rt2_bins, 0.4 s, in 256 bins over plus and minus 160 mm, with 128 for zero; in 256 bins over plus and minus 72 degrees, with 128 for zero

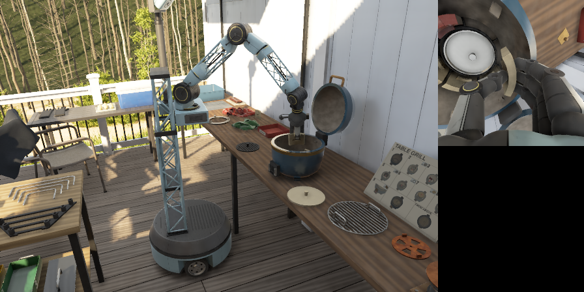R 666 -344 214, 19 32 -93, 35 86 37, 11, tips 0 -17 175, 30 13 177, 0 17 178, -30 13 177. Base. Camera -113 -1984 894, 17 91 -38, 98 -20 -5

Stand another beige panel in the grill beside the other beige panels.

0 128 130 101 129 128 128 255 128 128 128 128 128 128 128 128 128 128 128 128 128 128 128
